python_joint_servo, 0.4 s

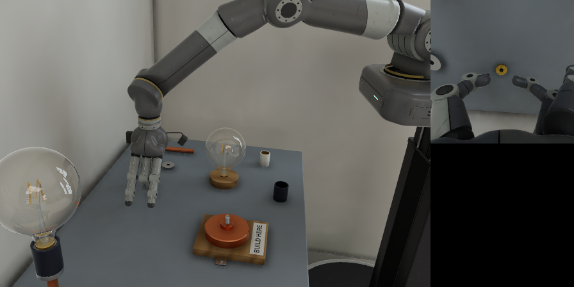R joints -18 73 -21 63 12 56 -109, 744 82 45, 0 0 -100, 6 100 0, 41, tips 0 -35 159, 30 125 157, 0 30 160, -30 121 160. Torso joints 871. Base. Camera 543 1070 656, 2 -90 -44, -100 -4 4
arm.servo_j([-0.314, 1.270, -0.366, 1.106, 0.214, 0.985, -1.900])
arm.gripper.move(0.041)
arm.move_thumb(0.000, -0.035, 0.159)
arm.move_index(0.030, 0.125, 0.157)
arm.move_middle(0.000, 0.030, 0.160)
arm.move_ring(-0.030, 0.121, 0.160)
torso.move(0.871)
base.move(0.000, 0.000, 0.000)

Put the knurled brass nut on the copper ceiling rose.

arm.servo_j([-0.311, 1.284, -0.362, 1.096, 0.216, 0.978, -1.896])
arm.gripper.move(0.035)
arm.move_thumb(0.000, -0.030, 0.157)
arm.move_index(0.030, 0.124, 0.157)
arm.move_middle(0.000, 0.027, 0.159)
arm.move_ring(-0.030, 0.124, 0.158)
